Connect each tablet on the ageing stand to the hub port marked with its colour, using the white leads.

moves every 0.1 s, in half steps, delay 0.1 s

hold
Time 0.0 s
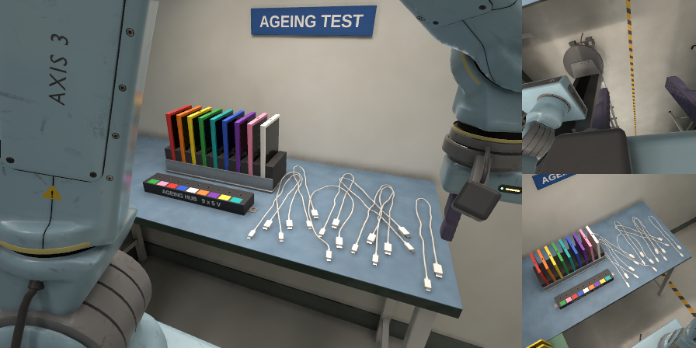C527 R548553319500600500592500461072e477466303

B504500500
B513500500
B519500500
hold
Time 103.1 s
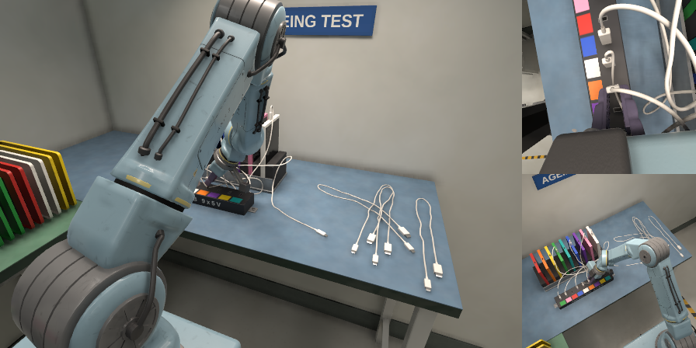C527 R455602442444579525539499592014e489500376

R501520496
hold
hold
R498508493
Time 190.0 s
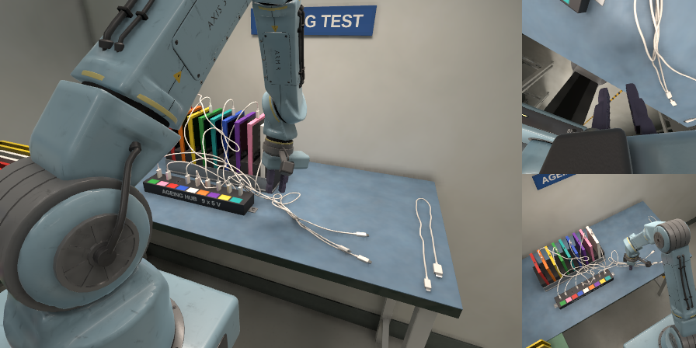C527 R503588403489598485595515527023e491471370

R571528499468538479500
R567526501471534482500
R552522501476528484500
R537516501481520488500
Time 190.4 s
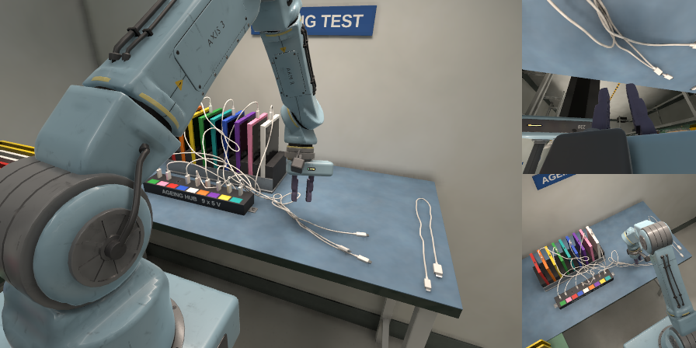C527 R518594402495594465600504497023e490483381

R520508502490510493500
R507504501497504497500
hold
hold
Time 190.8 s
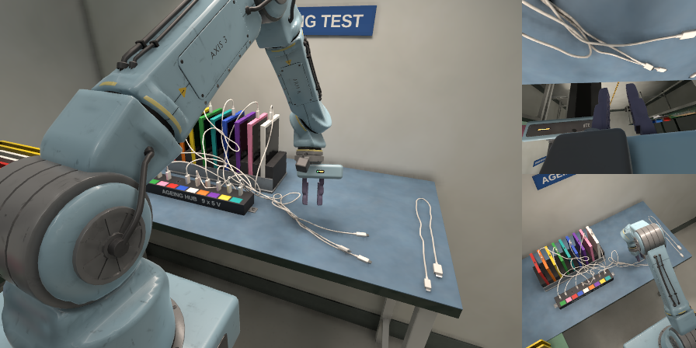C527 R521595403496591459599500490023e490486383

R508500491494490497495
R516498482488478495500
R523498472481466494500
R528496466475458491500
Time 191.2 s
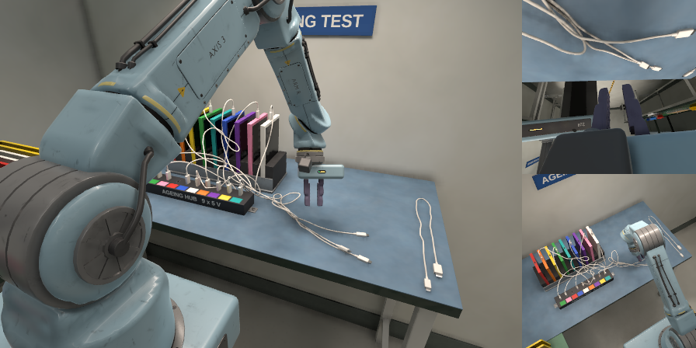C527 R524595400503589454600497501018e488487385

R531498463474456490500
R531498466477456490500
R532500464477454490500
R532502467475454489500
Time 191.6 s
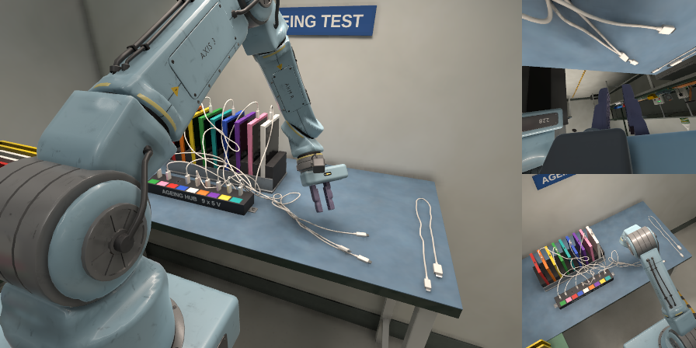C527 R530595392526579444594493534018e482488389

R532508467474454490500
R531512469474456490500
R530516470477460490500
R526520475481464491500
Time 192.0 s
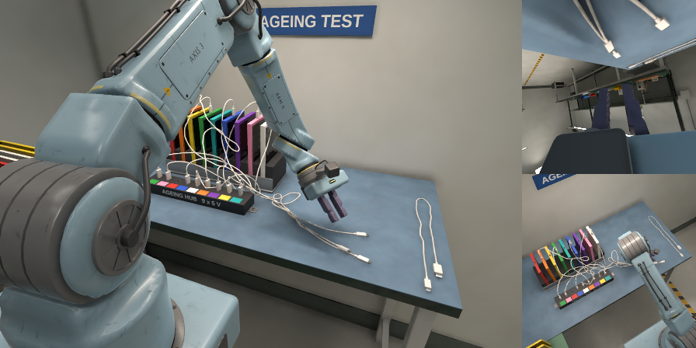C527 R537597385551565443577496564018e474494395

R517532481487472494500
R509540490491484495500
R504528496
R503510500
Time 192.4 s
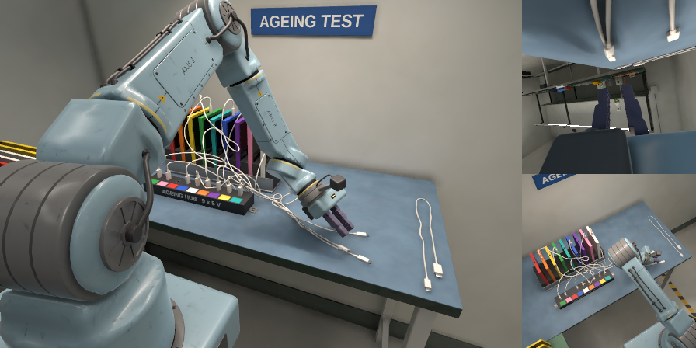C527 R541604381563557447564500576018e470503400

hold
hold
R508506494500498500500
R518514486500496500500
